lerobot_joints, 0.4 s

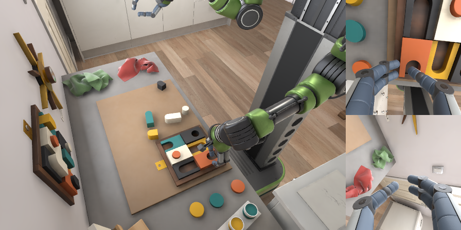R joints 25 -10 141 0 -110 0, 456 -397 1162, 78 -37 -50, 45 -22 87, 17, tips 0 -17 145, 12 16 146, -12 17 147. L joints 3 -9 93 39 -85 83, 401 174 842, 3 3 -100, 1 -100 -3, 15, tips 0 17 145, 12 -15 146, -12 -16 146. Torso joints 778. Base. Camera 700 478 1542, -27 -60 -76, -91 42 -1
{"right_j1.pos": 25.2, "right_j2.pos": -10.4, "right_j3.pos": 140.5, "right_j4.pos": 0.2, "right_j5.pos": -110.1, "right_j6.pos": 0.4, "right_grip.pos": 13, "right_thumb_x.pos": 0.0, "right_thumb_y.pos": -17.5, "right_thumb_z.pos": 145.1, "right_index_x.pos": 11.5, "right_index_y.pos": 16.5, "right_index_z.pos": 146.4, "right_middle_x.pos": -11.5, "right_middle_y.pos": 16.8, "right_middle_z.pos": 147.1, "left_j1.pos": 3.3, "left_j2.pos": -9.1, "left_j3.pos": 92.6, "left_j4.pos": 38.6, "left_j5.pos": -85.3, "left_j6.pos": 82.7, "left_grip.pos": 12, "left_thumb_x.pos": 0.0, "left_thumb_y.pos": 16.8, "left_thumb_z.pos": 144.5, "left_index_x.pos": 11.5, "left_index_y.pos": -15.4, "left_index_z.pos": 146.2, "left_middle_x.pos": -11.5, "left_middle_y.pos": -16.2, "left_middle_z.pos": 145.8, "t1.pos": 777.6, "forward.pos": 0.0, "left.pos": 0.0, "turn_left.pos": 0.0}

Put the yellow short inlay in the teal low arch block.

{"right_j1.pos": 25.1, "right_j2.pos": -10.3, "right_j3.pos": 140.4, "right_j4.pos": 0.1, "right_j5.pos": -110.1, "right_j6.pos": 0.4, "right_grip.pos": 13, "right_thumb_x.pos": 0.0, "right_thumb_y.pos": -17.3, "right_thumb_z.pos": 145.1, "right_index_x.pos": 11.5, "right_index_y.pos": 16.4, "right_index_z.pos": 146.4, "right_middle_x.pos": -11.5, "right_middle_y.pos": 16.9, "right_middle_z.pos": 147.0, "left_j1.pos": -3.7, "left_j2.pos": -13.3, "left_j3.pos": 96.7, "left_j4.pos": 47.1, "left_j5.pos": -69.1, "left_j6.pos": 69.3, "left_grip.pos": 21, "left_thumb_x.pos": 0.0, "left_thumb_y.pos": 22.5, "left_thumb_z.pos": 145.6, "left_index_x.pos": 11.5, "left_index_y.pos": -21.3, "left_index_z.pos": 146.2, "left_middle_x.pos": -11.5, "left_middle_y.pos": -22.0, "left_middle_z.pos": 146.9, "t1.pos": 777.6, "forward.pos": 0.1, "left.pos": 0.2, "turn_left.pos": 0.0}
